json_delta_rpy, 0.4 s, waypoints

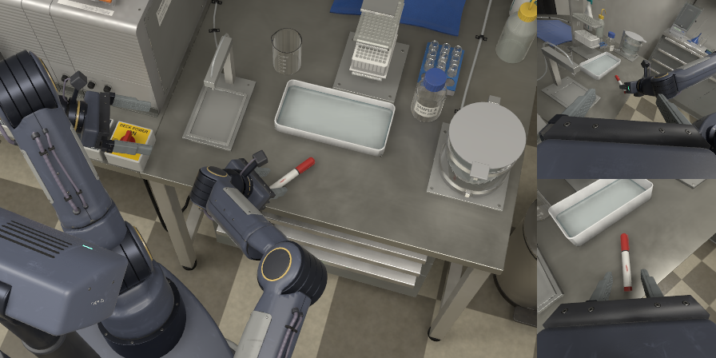R 431 324 749, 66 11 -74, 17 -99 0, 50. L 223 464 952, 83 -41 -38, -34 -91 25, 110. Camera 112 -329 2263, 19 39 -90, 88 -47 -2

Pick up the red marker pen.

{"right": {"position": {"x": 13.1, "y": 1.5, "z": -24.4}, "rotation": {"roll": 0.2, "pitch": -0.2, "yaw": 0.3}, "grip": 0.09}, "left": {"position": {"x": 0.2, "y": 0.1, "z": -0.1}, "rotation": {"roll": 0.0, "pitch": -0.1, "yaw": 0.0}}}
